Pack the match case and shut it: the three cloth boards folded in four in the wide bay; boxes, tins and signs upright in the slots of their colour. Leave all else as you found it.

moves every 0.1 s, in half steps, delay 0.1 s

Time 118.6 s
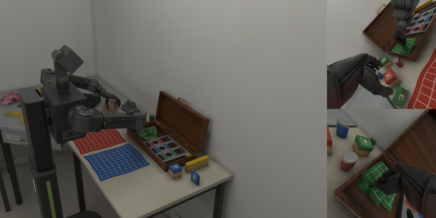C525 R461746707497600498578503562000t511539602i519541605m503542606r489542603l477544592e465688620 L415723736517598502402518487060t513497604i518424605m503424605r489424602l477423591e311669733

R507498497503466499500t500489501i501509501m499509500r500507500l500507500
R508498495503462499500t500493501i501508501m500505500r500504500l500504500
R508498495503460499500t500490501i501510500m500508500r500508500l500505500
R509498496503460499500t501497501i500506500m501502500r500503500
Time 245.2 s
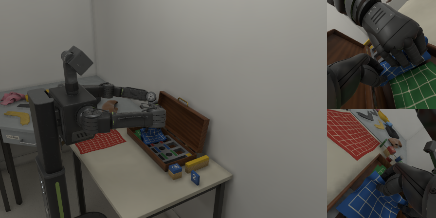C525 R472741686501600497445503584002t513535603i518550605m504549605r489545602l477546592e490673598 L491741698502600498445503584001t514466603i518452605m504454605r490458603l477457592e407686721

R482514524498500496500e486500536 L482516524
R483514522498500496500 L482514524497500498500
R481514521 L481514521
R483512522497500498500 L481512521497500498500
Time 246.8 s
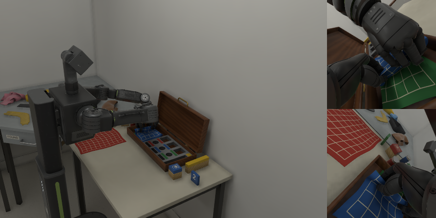C525 R462750702506599490445511583002t513535603i518550605m504549605r489545602l477546592e479678619 L481750714506599491446511583001t514466603i518452605m504454605r490458603l477457592e396693726

R485506519498500496500 L485506519497500498500
R485506519 L485506519
R486506517 L485506516
R490504512498502499500 L488504511498500499500
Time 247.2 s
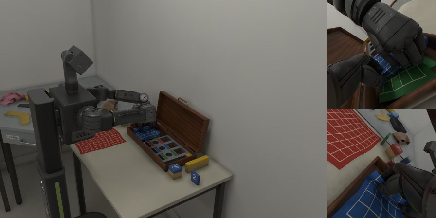C525 R460751705507599489445513583002t513535603i518550605m504549605r489545602l477546592e477679622 L479751717507599489446513583000t514466603i518452605m504454605r490458603l477457592e395693726

hold
hold
R498498496 L499498497
hold
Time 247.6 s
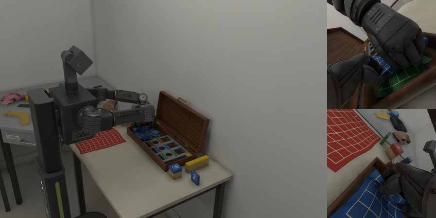C525 R459752707508599488446514583002t513535603i518550605m504549605r489545602l477546592e475679624 L477752719508599488446514583001t514466603i518452605m504454605r490458603l477457592e394694726

hold
hold
hold
R501498496
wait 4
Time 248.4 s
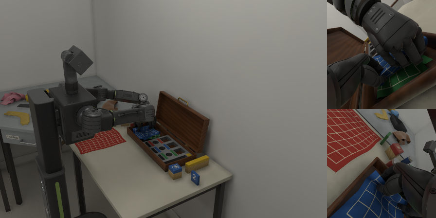C525 R459752706508599488446514583002t513535603i518550605m504549605r489545602l477546592e475679624 L477752719508599488446514583001t514466603i518452605m504454605r490458603l477457592e394694726

Lt500490496i500508497m500503498r500499500l500498500
L499496497t499499499i500502499m500499499r500494500l499495500
Rt501507497i500493498m500497499r500501500l500501500 Lt499505501i500498500m500496500r500493500l500493500
R499496497t500499500i500497500m500499500r500504500l500504500 Lt498506501m500496500r500493500l500494500
Rt499493501i500501500m500501500r501506500l500506500 Lt498506501i500497500m499496500l500495500
Rt499491502i500503500m500503500r501506500l500506500 L498498496t499505501i500497500m500497500r500496500l500495500
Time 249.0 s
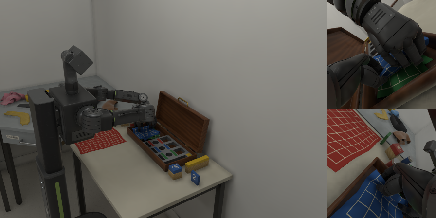C525 R459752706508599488446514583002t513535603i518550605m504549605r489546602l477547592e475679624 L478752719508599488446514583007t513470604i518451605m504451605r490451603l477450592e394694726

Rt499490502i500505500m500505500r500505500l500506500 Li500497500m500497500r500497500l500495500
Rt500495501i500503500m500503500 Ll500497500
hold
Rt500499499i500502500m500502500r500503500l500503500 Lt500502500i500498500m500498500r500498500l500498500
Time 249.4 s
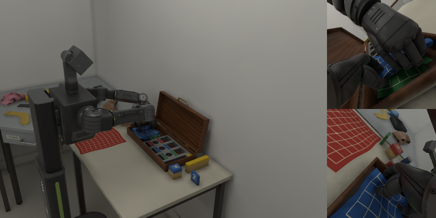C525 R459752706508599488446514583016t512525605i518553605m504553605r489553602l477555592e475679624 L477752719508599488446514583015t512474605i518447605m504447605r489447603l477445592e394694727

Rt500498500 L499496497t500503500i500497500m500498500r500497500l500497500
R497498498m500502500 Lm500498500
Ll500499500
Rt500497500i500503500m500503500r500503500l500503500 Lt501502500i500498500m500498500r500498500l500498500
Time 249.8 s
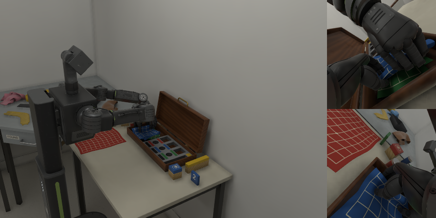C525 R459752707508599488446514583020t512523605i518555605m504555605r489556602l477557592e475679624 L478751719508599488446514583020t512477605i518444605m504445605r489444603l477442592e394694727

Lt501502500i500498500m500497500r500497500l500497500
R499496497 Li500498500
Ll500499500
Rt501498500i500502500m500503500r500502500l500502500 Lt500502500i500498500m500498500r500498500l500499500
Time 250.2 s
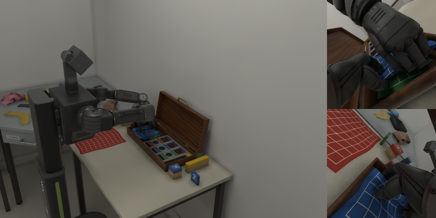C525 R459751707508599488446514583025t512521605i518558605m504558605r489558602l477560592e475679624 L478751719508599488446514583024t513479605i518442605m504442605r489442603l477440592e394694727

Rt501497500i500503500r500503500l500503500 L497496498t500503500i500497500m500497500r500497500l500498500
Lm500498500
Rl500501500
R499496497t500499500m500501500l500501500 L499496497t500501500m500499500l500499500
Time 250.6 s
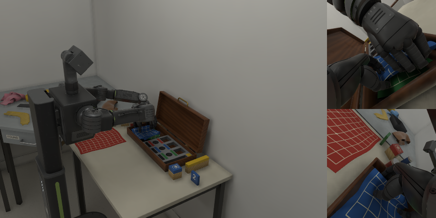C525 R459751707508599488446514583030t513518604i518561605m504560605r489561602l477563592e475679624 L477751719508599488446514583030t513481605i518439605m504440605r489439603l477438592e394694727

R499490497502500501500 L499490497502500501500t500501500l500499500
R498480499503500502500t500499500i500501500r500501500 L497480498503500502500t500501500i500499500m500499500l500498500
R497474498505500503500 L497474498505500503500
R497470498506500502500t500499500m500501500l500501500 L495470497506500502500t500501500m500499500r500499499e500480512
R497470498506500502500 L497470498505500503500t500501500e499476509
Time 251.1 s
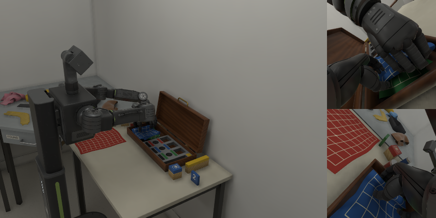C525 R459749707507599489446512583032t513517604i518562605m504561605r489562602l477563592e476678623 L477749719507599490446512583031t513482605i518439605m503439605r489439603l477436592e394692727

R497470498505500503500t500499500i500501500m500501500r500501500l500501500 L497470498505500503500t500502500i500499500m500499500l500499500
R497470498505500503500 L497470498505500503500r500499500
R498470496507500504500t500498500i500501500m500501500r500501500l500501500 L494470498505498503500i500499500m500499500r500499500
R498468482507508504500t500499500 L486466500503492502500
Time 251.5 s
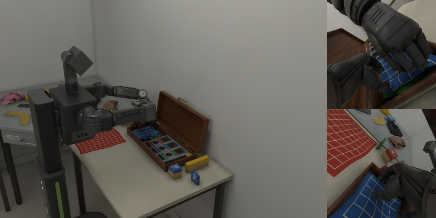C525 R458744707505600493446509584033t513517604i518562605m504562605r489563602l477564592e478676621 L477744719505600493445509583034t513484605i518438605m503438605r489438602l476435592e393689729

R498466463508518503500t500498500i500501500m500501500r500501500l500502500e531460460 L475462505502484501500t500501500i500499500m500499500r500498500l500499500
R498464448508526503500t500499500m500501500l500501500 L467460507498480499500
R497462443509530504500t500499500i500501500m500501500r500502500l500501500 L464458508498478499500t500502500i500498500m500499500l500498500
R498462441508530505500t500499500m500501500r500501500e526432450 L462460506497476498500m500499500
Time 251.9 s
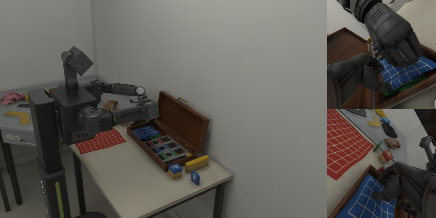C525 R458738702503600497454504589036t513515604i518563605m504563605r489564602l477566592e483667613 L473738720505600494438507578036t512485605i518437605m503437605r489436602l476434592e384685734

R498462441508530505500i500501500m500501500r500501500l500501500 L464460508498476499500m500499500r500499500
R498462441508530505500t500499500m500501500r500501500 L464460508497476498500m500499500
R496464440508530505500t500498500i500502500m500501500l500502500 L463460509498476499500t500501500i500499500m500499500r500499500l500499500
R496464440508530505500m500501500r500501500 L461458508497476498500m500499500
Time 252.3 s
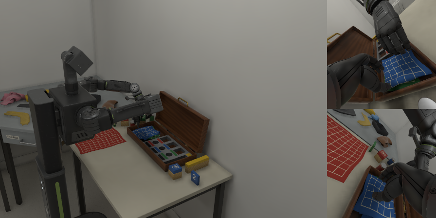C525 R458733694501600502468499595038t513514604i518564605m504565605r489565602l477566592e486658607 L468732722507600494430509570038t512486605i518435605m503436605r489435602l476433592e377682737

R494466443508528505500t500499500 L464460508498478499500
R496474459507520504500 L475472502498484499500
R498486477503512502500e505496482
hold
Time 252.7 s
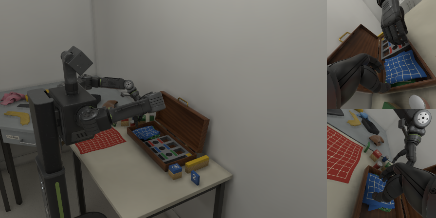C525 R457727686499600507484493598040t512513604i518566605m503565605r489566602l477568592e488653598 L462726724508599494421510561040t512487605i518435605m503435605r489435602l476433592e368679739

R499498497
hold
L498498499
hold
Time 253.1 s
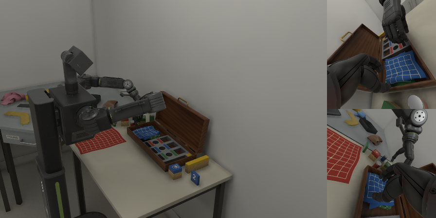C525 R458727685499600507486493599040t512513604i518566605m503565605r489566602l477568592e488652597 L462726724508599494420510560040t512487605i518435605m503435605r489434602l476432592e367679739

B498502500
R499500497 L499498497 B491506500
B481513500
B471520500
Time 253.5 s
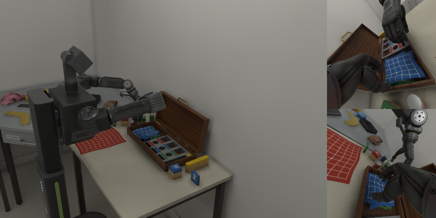C525 R456727685499600507486493599040t512513604i518566605m503565605r489566602l477568592e487652597 L461726724508599494420510560040t512487605i518435605m503435605r489434602l476432592e365679739

B463526500
B456530500
B451534500
B448536500
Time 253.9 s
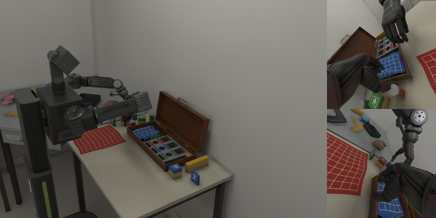C525 R437727685499600507486493599040t512513604i518566605m503565605r489566602l477568592e468652597 L441725724508599494420510560040t512487605i518435605m503435605r489434602l476432592e346679740

B447537500
B447537500
B449535500
B454532500
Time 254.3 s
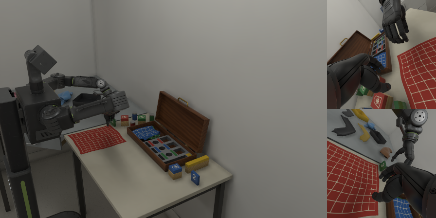C525 R409727686499600507486493599040t512513604i518566605m503565605r489566602l477568592e440652598 L414726725509599494421510560040t512487605i518435605m503435605r489434602l476432592e319679741

B460527500
B468522500
B477516500
B486510500
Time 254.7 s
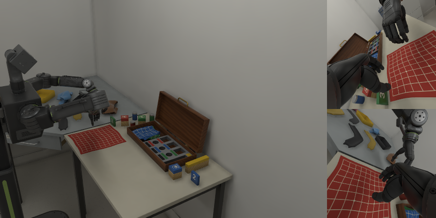C525 R388727687499600507486493599040t512513604i518566605m503565605r489566602l477568592e419652599 L392725725509599494421511560040t512487605i518435605m503435605r489434602l476432592e298679741

hold
hold
hold
hold
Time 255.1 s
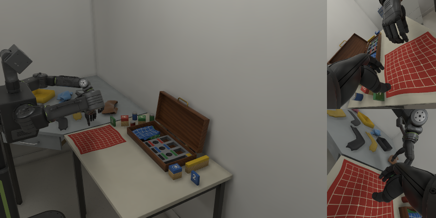C525 R384727687499600507486493599040t512513604i518566605m503565605r489566602l477568592e415652599 L388726726508599494420510560040t512487605i518435605m503435605r489434602l476432592e294679741

hold
hold
hold
hold
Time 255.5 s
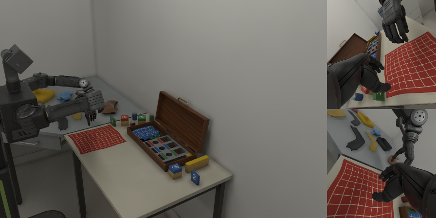C525 R384727687499600507486493599040t512513604i518566605m503565605r489566602l477568592e415652599 L388725726509599494420511560040t512487605i518435605m503435605r489434602l476432592e293679741

R509508489500512500500t500498500i500501500m500502500r500502500l500501500 L495508492502486501500t500501500i500499500m500499500r500498500l501499500
R518514483500524500500t500497500i500503500m500503500r500503500l500503500 L492516487501472503500t500503500i500498500m500498500r500497500l501498500
R525520480500534500500t500496500i500504500m500504500r500504500l500504500 L485522483501462503500t500504500i500496500m500496500r500496500l500496500
R529522478500538500500t500498500i500502500m500502500r500502500l500502500 L486522481501458503500t500502500i500498500m500498500r500498500l500498500
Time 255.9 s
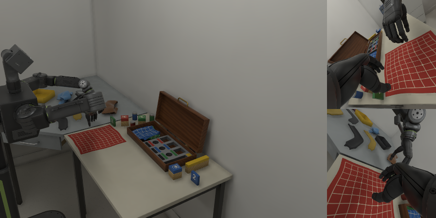C525 R386728686500600507494493600044t512511604i518567605m503568605r489568602l476570592e416656597 L387727725508600495415509552042t512488605i518433605m503433605r489432602l477431592e291678741

R530524479500540500500t500496500i500503500m500504500r500504500l501502500 L486524481501456503500t500504500i500496500m500496500r500496500l500496500
R529524478500540500500t500498500m500502500r500502500 L487524480500456500500t500502500i500498500m500498500r500498500l500498500
R529524478500540500500t500496500i500504500m500504500r500504500l501503500 L487524480500458500500t500505500i500495500m500495500r500495500l500496500
R530524476500540500500t500498500i500502500m500502500r500502500l500502500 L487524480499458502500t500502500i500498500m500498500r500498500l500499500
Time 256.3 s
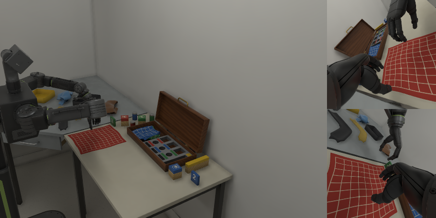C525 R390732683501600506513494599050t512508604i518570605m503571605r489571602l477573592e418661594 L385731723507600497406508533049t512491605i518430605m503430605r489429602l477427592e288678742

R530524476500540500500t500495500i500504500m500504500r500504500l500504499e503526492 L486524481501458503500t500505500i500495500m500495500r500496500l501498500
R530524476500538500500t500498500i500502500m500502500r500502500l500502499e503522492 L486526481501456503500i500497500m500497500l500498499
R529524478498538499500t500495500i500505500m500505500r500505500l500504499 L486526481501456503500t501505500i500495500m500495500r500495500l500496498
R529524478498538499500t500498500i500502500m500502500r500502500l500502499 L486526481501456503500m500497500r500497500
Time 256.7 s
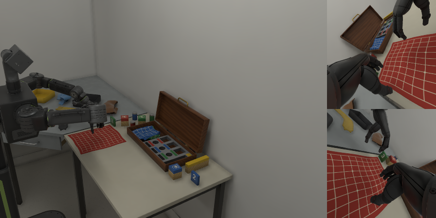C525 R396737679502600506538494592058t512504605i518574605m503574605r489575602l477576591e418667591 L383736720506600499400506506059t512496605i518425605m503425605r489425602l477424591e286680741

R529524478498540499500t500495500i500505500m500505500r500505500l499505498 L488524482501456503500t500504500i500496500m500496500r500496500l500496499
R529524478500540500500t500497500i499502500m500502500r500502500 L488524482502456501500t500504500m500497500r500497500l500497499
R525530480499540502500t500497500i499503500m500503500r500503500l499505498 L491530485500458500500e518522495
R520536484499540502500t501498500i500502500m500502500r500502500l499504498 L493536488499462502500i499498500m500498500r500498500l500499500
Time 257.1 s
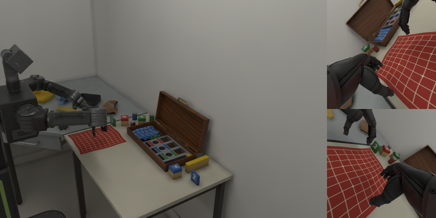C525 R400740676503600505555494583066t512500605i518579605m503579605r489579602l477577591e418670591 L381740718505600501401505484067t512500605i518421605m503421605r489421602l477419589e287683741

R516540487496540502500i500502500m500502500 L494540491498464503500
R515544488496540502500t500498500i500502500m500502500r500502500l500504498 L494544491499466504500t500501500i500498500m500498500r500498500l499497499
R513544487496540502500e492530523 L494544491499466504500l500498499
R513542487496538502500t500499500 L495544492499468504500
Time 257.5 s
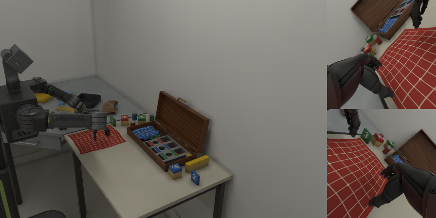C525 R403747674502600503573497569071t513498605i518581605m503581605r489581602l477579590e418676593 L380746716503600501407503463071t513502605i517419605m503419605r489419602l477419589e290687740

R509536489497528501500l499503499 L496536495501476503500
R504528493 L498528496
R501522496 L498522496
R499520497 L498518496500500500500
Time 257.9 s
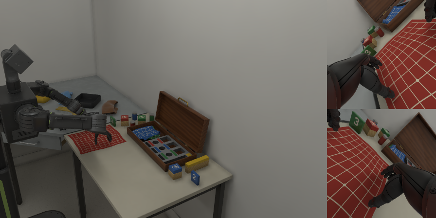C525 R405753672501600501584499555072t513497604i517582605m503581605r489582602l477581589e416681596 L379753715501600501413502450072t513503605i518418605m503418605r489418602l477419589e293692738

R498518499 L499518497
R498518499 L498518499
R498514499 L498516499
R499510497 L498510499
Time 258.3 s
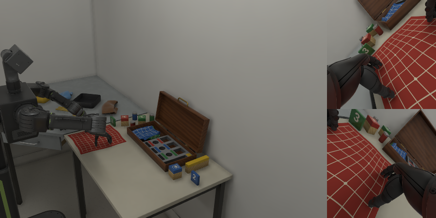C525 R405756672501600501584498554072t513497604i517582605m503581605r489582602l476582589e416683596 L379756715501600501414501450072t513503605i518418605m503418605r489418602l477419589e293694738

R499508497 L499506497
R499506497 L499504497
R498506499 L499506497
R498504499
